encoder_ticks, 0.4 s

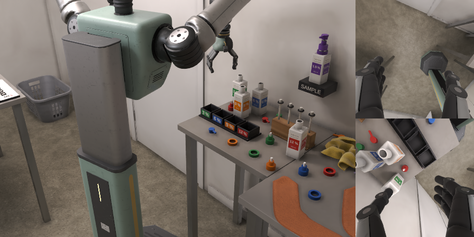R joints 122 17 -128 96 -59 27 34, 557 -105 1075, 0 1 -100, -67 74 0, 91, tips 0 -58 145, 23 50 146, 0 50 146, -23 50 146. L joints -16 128 14 114 -68 31 -140, 441 428 1157, 0 0 -100, 0 -100 0, 126, tips 0 76 145, 23 -74 147, 0 -74 147, -23 -74 147. Torso joints 814. Base. Camera -893 -915 1720, 70 52 -48, 58 -81 -3
3431,2239,595,3136,1375,2356,2438,91,0,-58,145,23,50,146,0,50,146,-23,50,146,1862,3507,2211,3343,1272,2396,459,126,0,76,145,23,-74,147,0,-74,147,-23,-74,147,814,0,0,2048

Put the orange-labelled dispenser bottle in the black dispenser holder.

3380,2394,604,3178,1322,2269,2004,77,0,-50,145,23,47,146,0,47,146,-23,47,146,1864,3507,2210,3342,1271,2397,457,126,0,76,145,23,-74,147,0,-74,147,-23,-74,147,813,0,0,2048
